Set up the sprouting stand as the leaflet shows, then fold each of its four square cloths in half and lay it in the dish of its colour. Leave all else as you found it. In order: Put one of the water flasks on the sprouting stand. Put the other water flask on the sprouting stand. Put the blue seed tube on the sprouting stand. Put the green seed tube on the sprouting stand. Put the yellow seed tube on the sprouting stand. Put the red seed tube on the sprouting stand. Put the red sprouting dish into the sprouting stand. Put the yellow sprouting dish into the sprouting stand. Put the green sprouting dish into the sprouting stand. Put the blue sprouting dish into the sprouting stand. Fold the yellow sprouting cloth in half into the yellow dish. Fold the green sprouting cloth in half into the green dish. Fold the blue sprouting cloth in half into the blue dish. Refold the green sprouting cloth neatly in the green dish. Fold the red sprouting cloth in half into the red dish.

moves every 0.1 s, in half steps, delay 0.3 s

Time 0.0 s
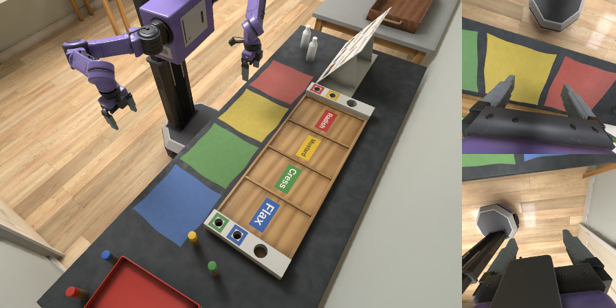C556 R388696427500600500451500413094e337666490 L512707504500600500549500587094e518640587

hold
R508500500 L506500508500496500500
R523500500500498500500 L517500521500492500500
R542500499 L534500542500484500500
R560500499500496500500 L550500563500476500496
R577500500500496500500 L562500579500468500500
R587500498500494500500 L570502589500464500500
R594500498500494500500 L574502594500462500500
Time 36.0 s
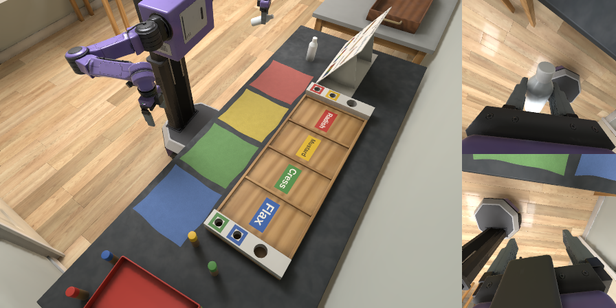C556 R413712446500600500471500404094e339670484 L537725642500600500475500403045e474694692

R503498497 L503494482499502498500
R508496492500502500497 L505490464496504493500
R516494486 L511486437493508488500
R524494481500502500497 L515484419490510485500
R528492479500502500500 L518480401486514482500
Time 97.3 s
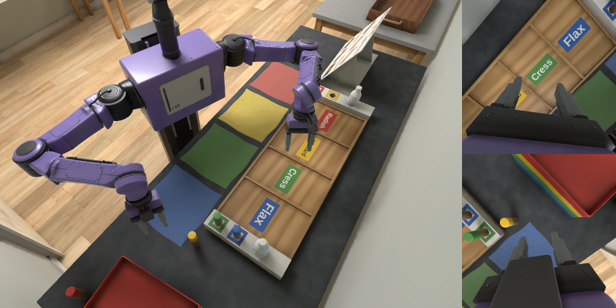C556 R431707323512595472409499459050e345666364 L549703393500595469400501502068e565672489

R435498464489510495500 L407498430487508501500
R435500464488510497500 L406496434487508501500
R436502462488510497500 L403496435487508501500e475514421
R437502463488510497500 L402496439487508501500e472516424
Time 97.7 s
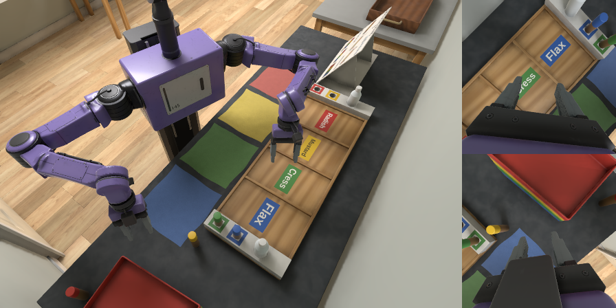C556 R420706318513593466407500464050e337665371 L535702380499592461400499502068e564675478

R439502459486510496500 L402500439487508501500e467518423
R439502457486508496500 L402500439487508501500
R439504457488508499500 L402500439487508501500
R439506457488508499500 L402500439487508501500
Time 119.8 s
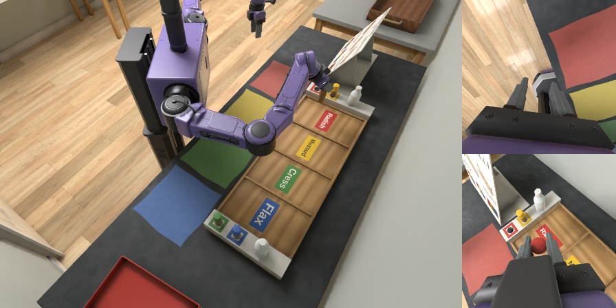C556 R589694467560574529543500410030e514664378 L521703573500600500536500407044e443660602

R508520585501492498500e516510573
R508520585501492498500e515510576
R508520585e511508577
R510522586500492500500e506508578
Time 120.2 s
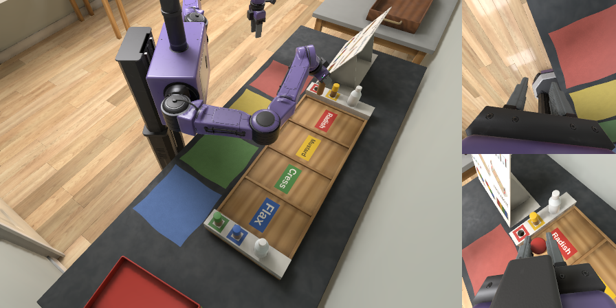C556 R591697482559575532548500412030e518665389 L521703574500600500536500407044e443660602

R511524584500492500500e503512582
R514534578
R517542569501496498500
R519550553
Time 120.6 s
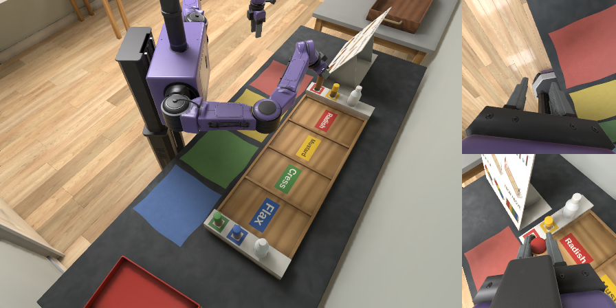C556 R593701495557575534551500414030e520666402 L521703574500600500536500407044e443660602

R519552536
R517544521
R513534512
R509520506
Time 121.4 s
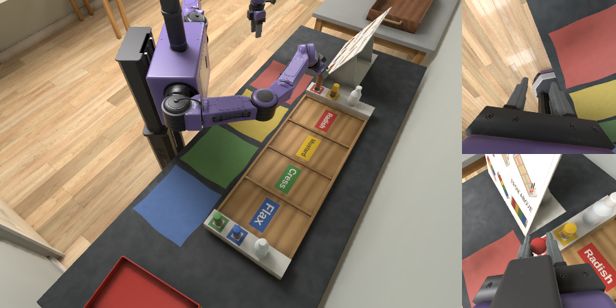C556 R598713509557574535553500415030e519671420 L521703574500600499536500407044e443660602

R501500498
R501502498
R501506498502500501500
R499510496
R499514496
R499516496
R501516498499500502500e498514501
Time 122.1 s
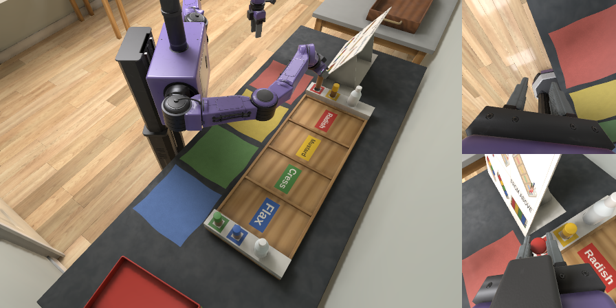C556 R598713509557574536553500415030e519672420 L521703574500600499536500407044e443660602

R500516500
R500514500
R500514500
R500514500
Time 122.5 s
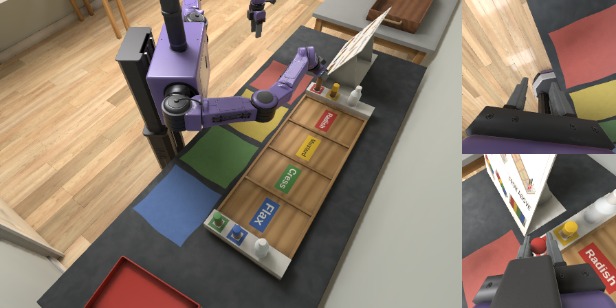C556 R598716508557574536553501415030e519673419 L521703574500600499536500407044e443660602

R498514499
R498514499
R500514500
R501516498
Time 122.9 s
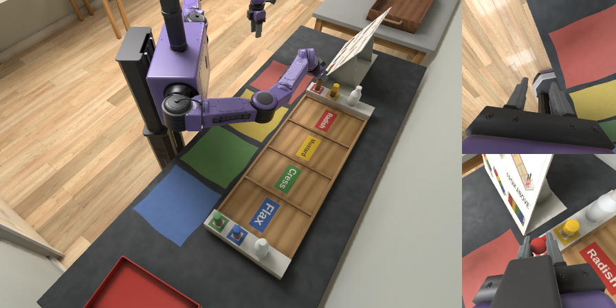C556 R598718508556575536553501415030e519674420 L521703574500600499536500407044e443660602

R500516500
R500516500
R500514500
R500514500
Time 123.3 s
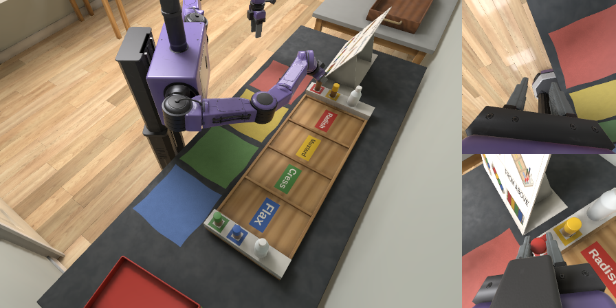C556 R598721508556575536553501415030e519675420 L521703574500600499536500407044e443660602

R498514499
R498514499
R498512499
R501510498
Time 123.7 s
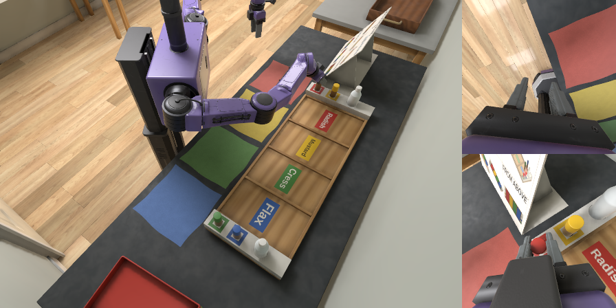C556 R598723508556575536553501415030e518676420 L521703574500600499536500407044e443660602

hold
hold
hold
R500502500500500500518
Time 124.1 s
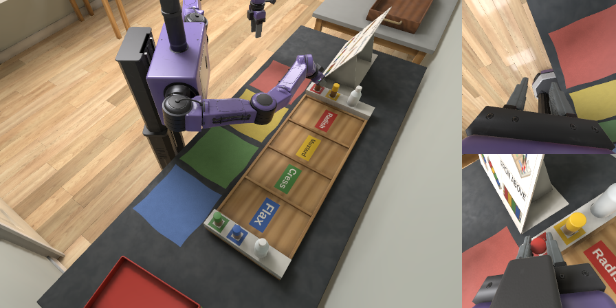C556 R598725508556575536553501415030e518677420 L521703574500600499536500407044e443660602

hold
hold
hold
R496492499
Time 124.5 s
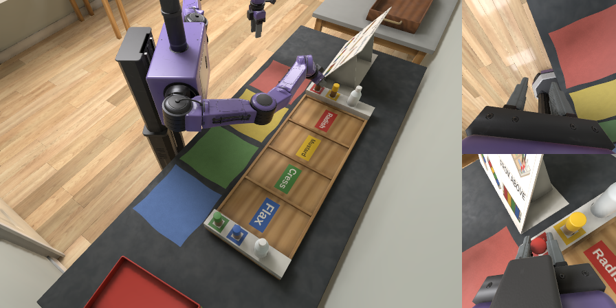C556 R598726508556574536553501415046e518677420 L521703574500600499536500407044e443660602

R491480496e502500486
R483464487e506488469
R475446479e508484455
R467436468499498502500e510470440
R460434454495494505500e508466432
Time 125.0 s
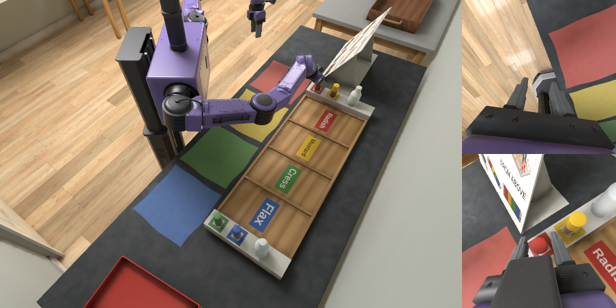C556 R597725508556575536553501415048e518677420 L521703574500600499536500407044e443660602

R457442437489488510497e504470422
R455456420486482513500
R456468410483478518500
R457476404480478520500
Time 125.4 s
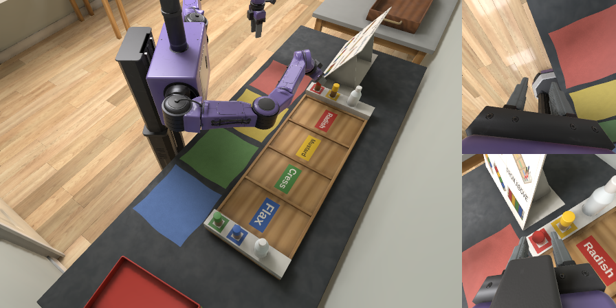C556 R593716504556575536554501416048e520673411 L521703574500600499536499407044e443660602

R458478402480478520497e490482427
R458480402480478520500e487482426
R456480401480476520500e487486432
R456482399480476520500e482480437
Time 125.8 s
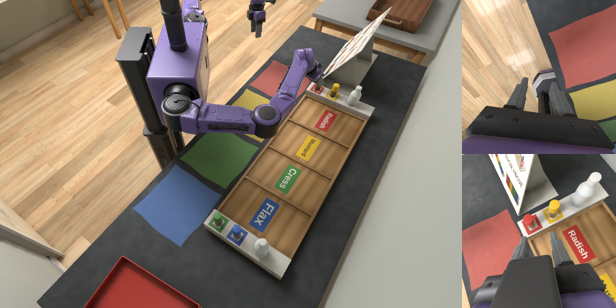C556 R585710491546582535562498422045e520669398 L521703573500600499536499407044e443660602

R456480399480476520496e481480439
R456480399480476520500e480480443
R456478399480478520500e479480447
R456478399478478519500e478478451
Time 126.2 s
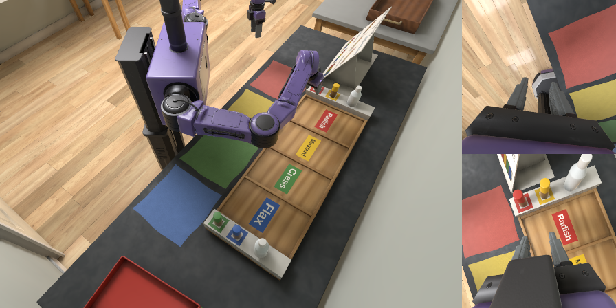C556 R579707475533589531572497430042e517667386 L521703574500600499536499407044e443660602

R459480404480478520497
R463480412483480518500
R470484426486482515500
R476488444489486511500
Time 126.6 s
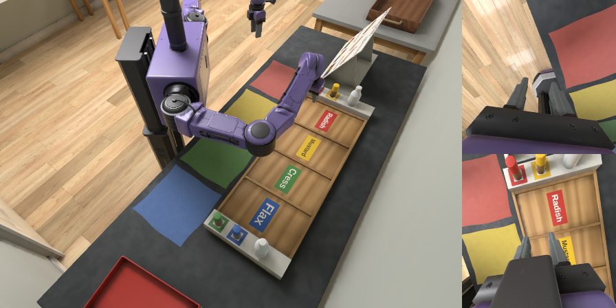C556 R572703459521595524580498440038e514664377 L521703573500600499536499407044e443660602

R483494462492490508500
R491496479
hold
hold
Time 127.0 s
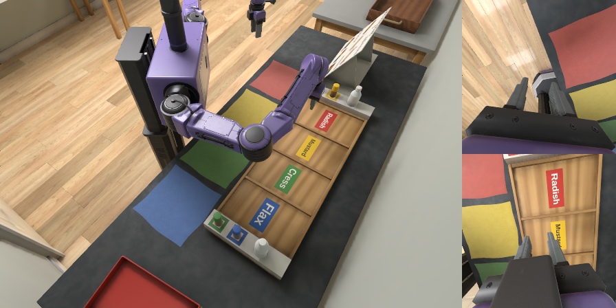C556 R566700446511598518586500449035e510660370 L521703573500600499536500407044e443660602

hold
hold
B500500495
B500500483
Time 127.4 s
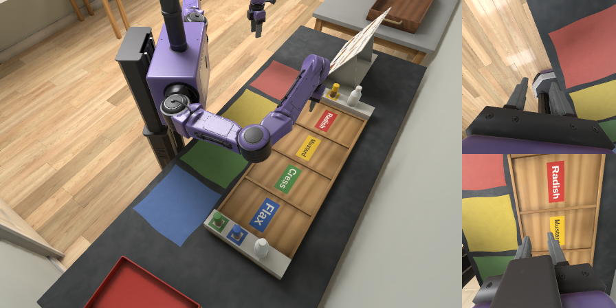C556 R565700443508598516587500451035e509659369 L521703574500600499536500407044e443660602

B500500468
R499500496 L501500496 B500500454
B500500443
R499500496 L503498497 B500500433
R499500498500502500500 B500500425
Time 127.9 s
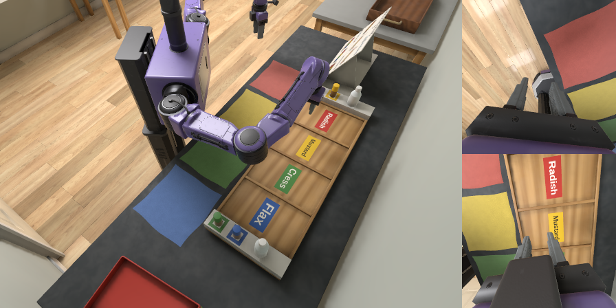C556 R564700438509598515585500447035e505659366 L525703570500600499532499405044e448660601

L501498498 B500500421
R499500498 B500500419
L499500498 B500500420
B500500422
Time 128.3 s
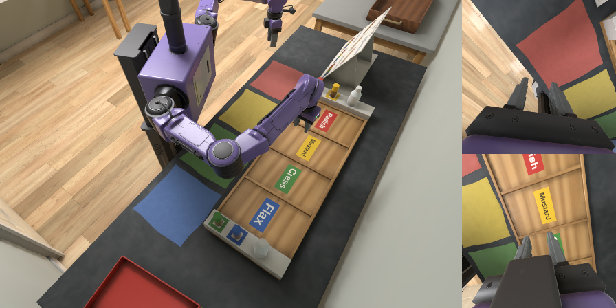C556 R556700415512598514574500433035e486659355 L542703551500600499515499401044e472660596

B500500429
B500500437
B500500448
R501500502 L499500502 B500500460
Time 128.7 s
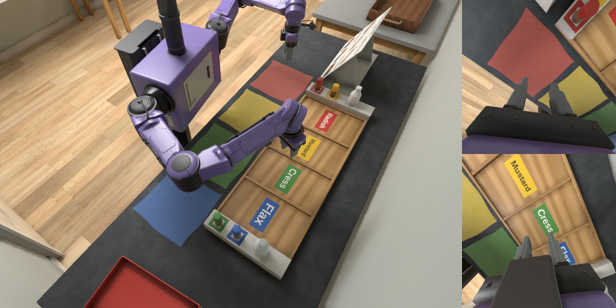C556 R541700388514598511557500418035e459659346 L558703524499600500492500400044e500660584

B500500474
L499500504 B500500488
R503500503500498500500 L500500506
Re504506501
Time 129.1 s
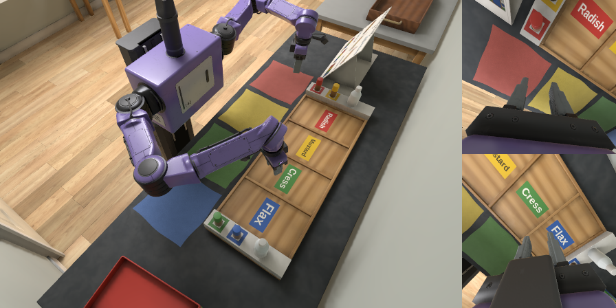C556 R527700372516598508543501410035e439659343 L565703504499600500477500403044e517660572

R501498502 L499500502
hold
hold
hold
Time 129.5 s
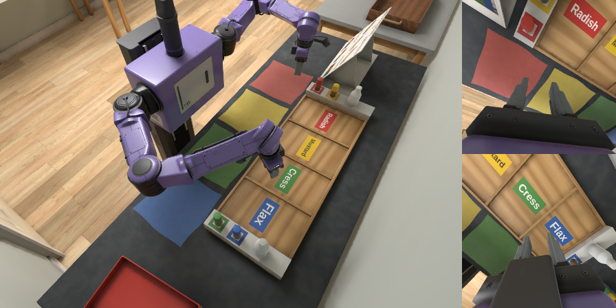C556 R525700371516598508542501409035e437659343 L565703502499600500475500403044e519660571

hold
R489500489500496500500
R473500476498492501500
R454502457497486503500
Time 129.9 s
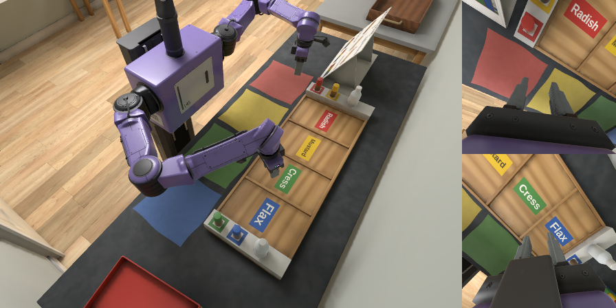C556 R525700371516598508542501409035e437660343 L565703502500600500475500403044e518660571

R436502444497482505500e443506481
R425502431497478505500e431514478
R419502425495474505500
R415500422494472507500
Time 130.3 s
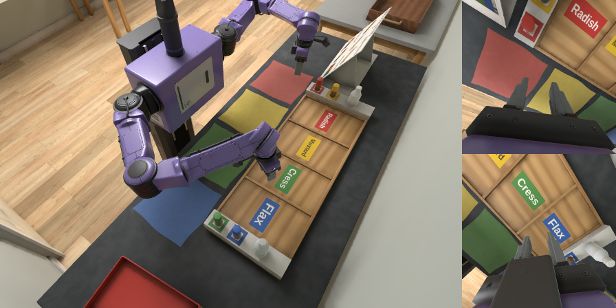C556 R521700367515599508547500411035e434660342 L565703502499600500475500403044e518660571

R412502419494472507500
R412502419494472507500e424508490
R412502419494474507500e421510494
R412502419494474507500e426510497
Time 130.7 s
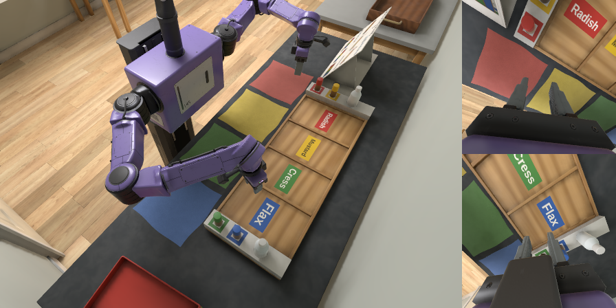C556 R508700355511599507559499419035e422661338 L565703502499600500475500403044e518660571

R409502420494474507500e423510500
R409502422494472507500e427510503
R408504424494472507500
R406504425494472507500
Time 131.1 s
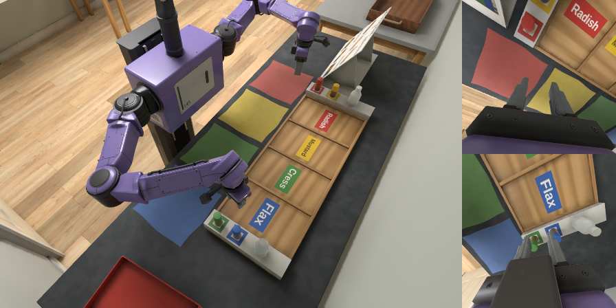C556 R494701342507600505570498429035e409663337 L565703502499600500475500403044e518660571

R405506427494472507500
R403504429494474507500
R403506431494476507500
R402506433497482505500
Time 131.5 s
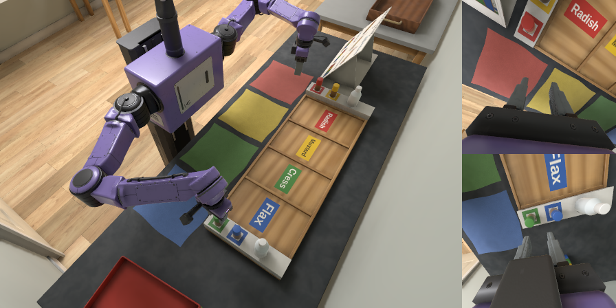C556 R479701329504600503580499441035e397664338 L565703502499600500475499403044e518660571

R401506436
R400508440
R398508442499500502497
R396510446499500502497
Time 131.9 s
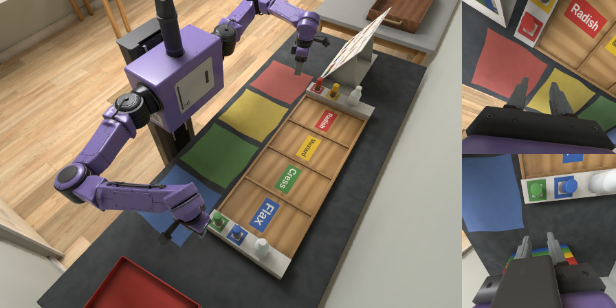C556 R463702318501600500587500451035e386665341 L565703502499600500475500403044e518660571

R396510448
R395510449
R393510451
R393510453
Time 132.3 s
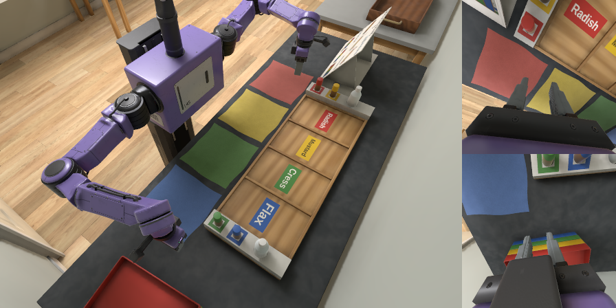C556 R447704309500600500588500452032e375665345 L565703502499600500475500403044e518660571

R392510455e453498537
R392510455e460496535
R392512455e464494534
R394512455
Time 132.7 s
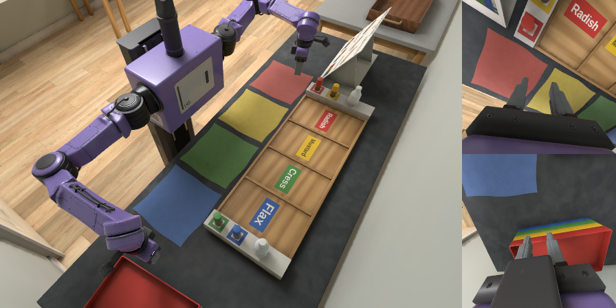C556 R430705301500600501588500452032e366665351 L565703502499600500475500403044e518660571

R394512455
R404508458
R415508463
R435506472
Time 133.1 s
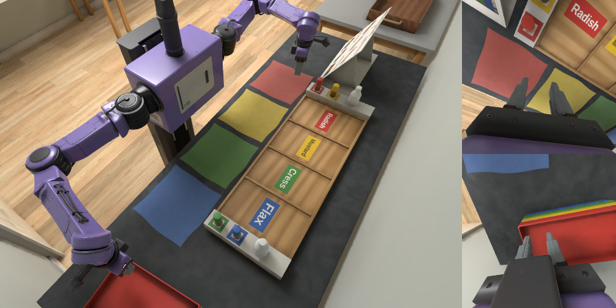C556 R412707294500600501588500452032e359665356 L565703502499600500475500403044e518660571

R451506481
R472502488
hold
R496500499
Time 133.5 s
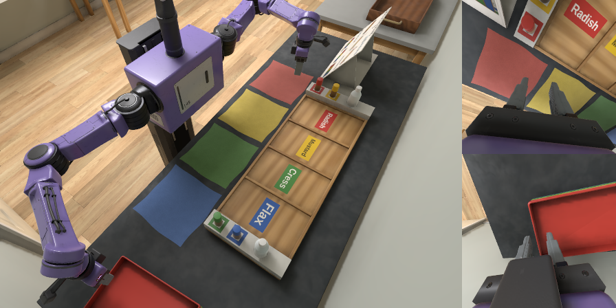C556 R399708288500600501588500452032e357665359 L565703502500600500475500403044e518660571

hold
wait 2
R502514501498500499496
R502530501499500498493
R502542501
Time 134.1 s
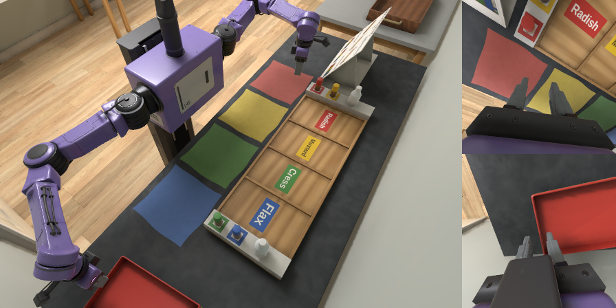C556 R396709287500600500588501452032e356665359 L565703502499600500475500403044e518660571

R500546500500500500497
R500546500500500500500
R500546500
R500540500
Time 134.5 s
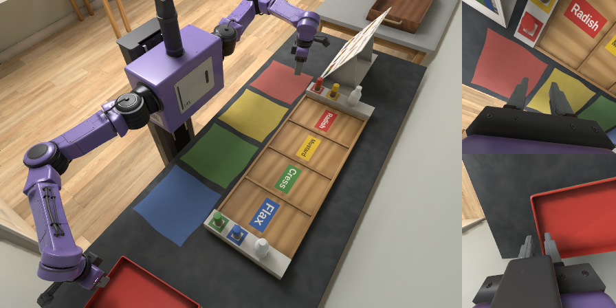C556 R397713287500600500588500452022e356666360 L565703502499600500475500403044e518660571

R498532499
hold
R500508500
R500502500
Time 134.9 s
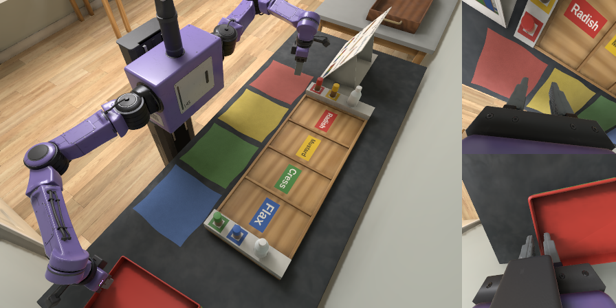C556 R397720287500600500588500452022e355666360 L565703502499600500475500403044e518660571

hold
hold
R500500500500500500478
hold
hold
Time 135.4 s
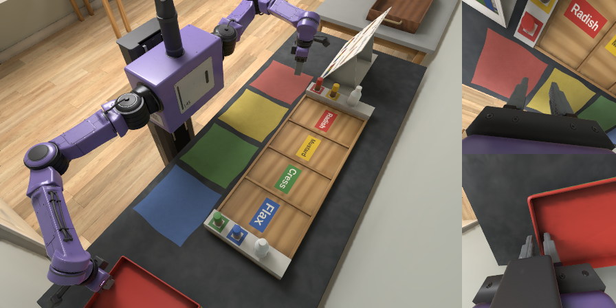C556 R397722287500600500588500452022e355666360 L565703502499600500475500403044e518660571

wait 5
R500492500
R500484500
R500472500
R500464500
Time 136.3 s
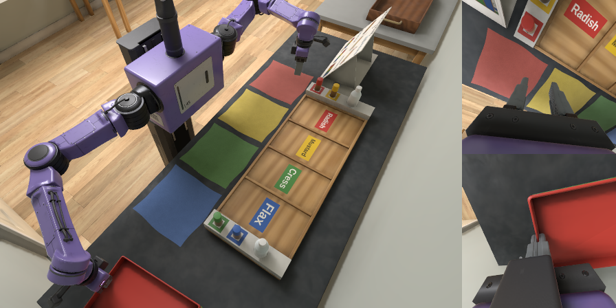C556 R397722287500600500588500452003e355666360 L565703502500600500475500403044e518660571

R502456501
R502452501
R500448500
R500450500
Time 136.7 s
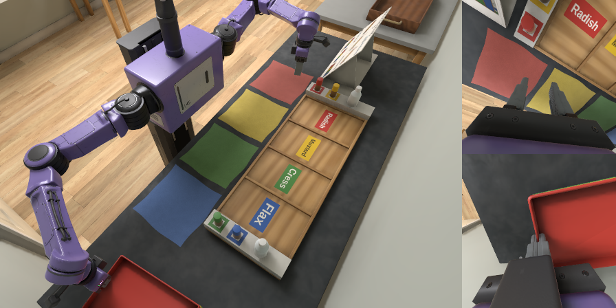C556 R397719287500600500588500452003e355666360 L565703502500600500475500403044e518660571

R500454500
R502460501
R502468501
R500476500
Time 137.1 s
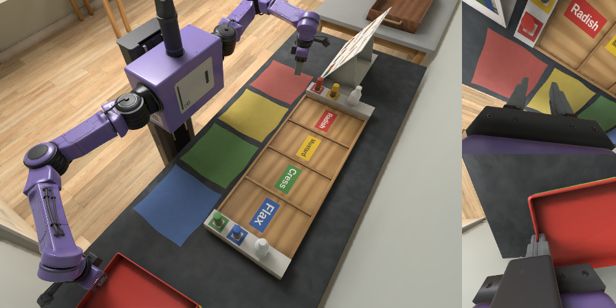C556 R396711287500600500588500452003e356666360 L565703502499600500475500403044e518660571

R500486500
R500492500
hold
hold
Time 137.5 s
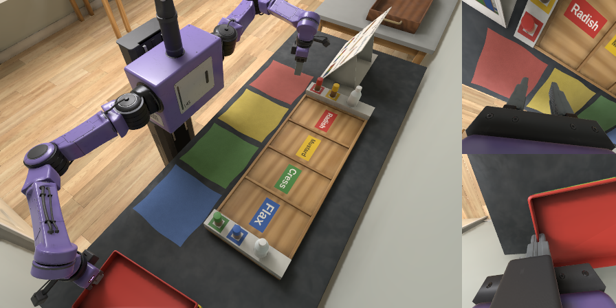C556 R397706287500600500588500452003e356665359 L565703502499600500475500403044e518660571

hold
R511498511499502498500
R527496522
R546494537499504498500
R561492549499504498500
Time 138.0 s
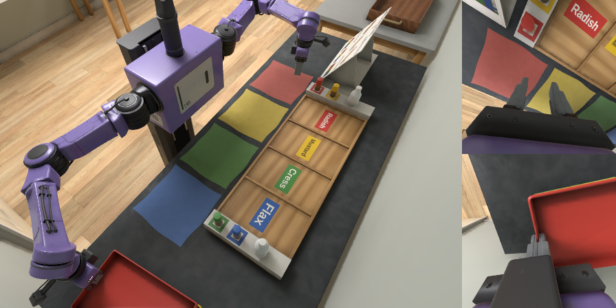C556 R397705287500600500588500452003e356665359 L565703502499600500475500403044e518660571

R573490559501504498500
R582490565501506498500
R585490568501506498500
R587490569501506498500
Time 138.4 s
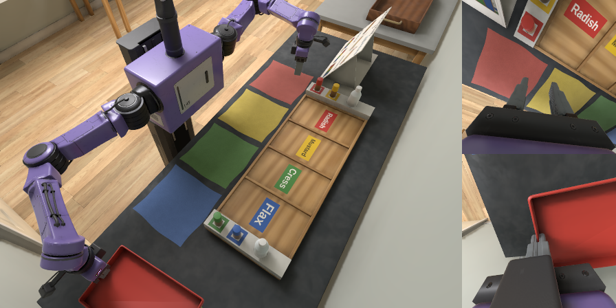C556 R402704291500600499587500451003e356665360 L565703502500600500475500403044e518660571

R587490571501504498500
R589490571501504498500
R587490571501506498500
R589492569501506498500
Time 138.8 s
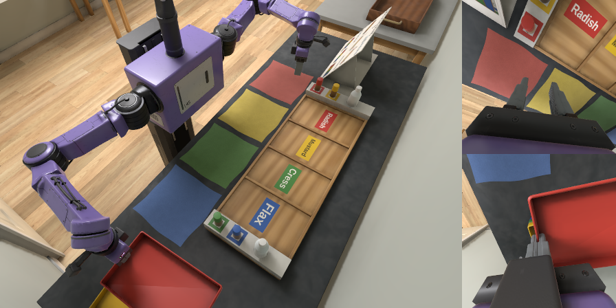C556 R416703302500600499585500447003e356665359 L565703502500600500475500403044e518660571

R587492569501506498500
R587492569499504498500
R587494571499506498500
R587494571499508498500
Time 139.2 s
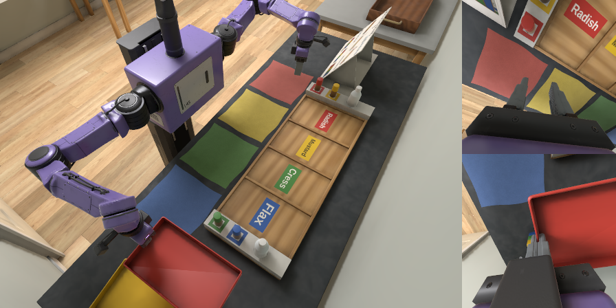C556 R430702313500600499583500445003e359664356 L565703502500600500475500403044e518660571

R587494571501510498500
R587496571501510498500
R587496571501512498500
R587498571501512498500e574506462
